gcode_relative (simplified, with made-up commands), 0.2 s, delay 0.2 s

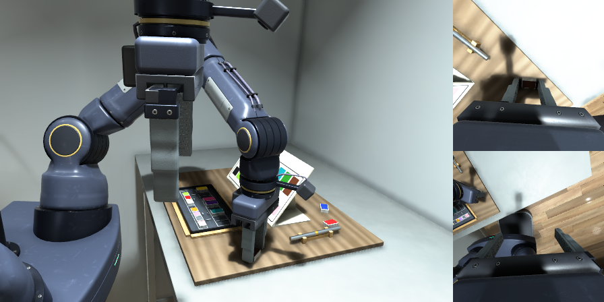R 340 -201 287, 0 0 -100, 0 -100 0, 110. L 455 32 29, 0 0 -100, -50 -86 0, 40. Base. Camera 385 -518 406, 2 95 -31, 100 -1 4

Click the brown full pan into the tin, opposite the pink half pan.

T2 G91 G1 X-0.4 Y0.0 Z5.2 A0.0 B0.0 C0.0 S0.9
